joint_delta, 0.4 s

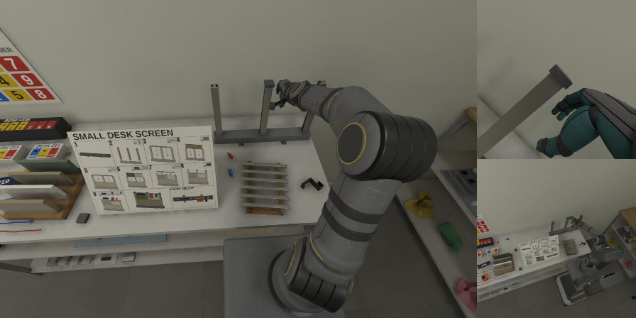R joints 29 21 25 102 30 0 -41, 627 -39 222, 38 0 -92, 92 0 38, 43, tips 13 12 105, 17 67 106, 3 67 105. Torso joints 581. Base. Camera 13 154 694, 59 -4 -81, -6 -100 0

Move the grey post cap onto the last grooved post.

R183525128285372829731501t500500500i500499500m500500500
